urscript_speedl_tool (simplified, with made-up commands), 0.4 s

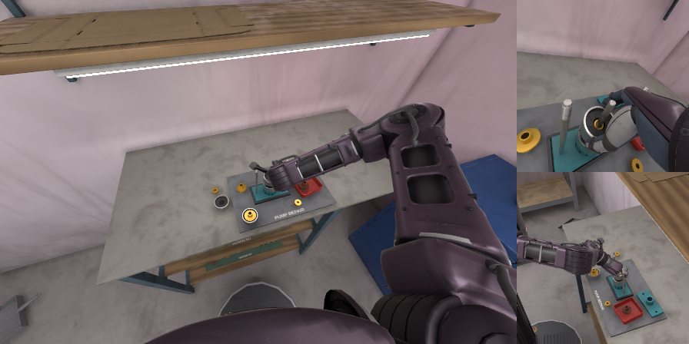R 47 513 383, -29 94 17, 51 0 86, 51, tips 13 8 105, 20 71 105, 6 72 105, -8 34 48, -18 34 43. Base. Head -7 52. Camera 1525, 0 78 62, 100 0 0

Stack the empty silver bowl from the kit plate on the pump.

speedl(in_tool([-0.009, -0.002, 0.026, 0.00, 0.00, 0.00]), a=5)
rq_move(140)
set_thumb([0.000, 0.000, 0.000])
set_index([0.000, 0.000, 0.000])
set_middle([0.000, 0.000, 0.000])
set_ring([0.000, 0.000, 0.000])
set_little([0.000, 0.000, 0.000])
set_base([0.000, 0.000, 0.000])
set_head([0.00, 0.00])
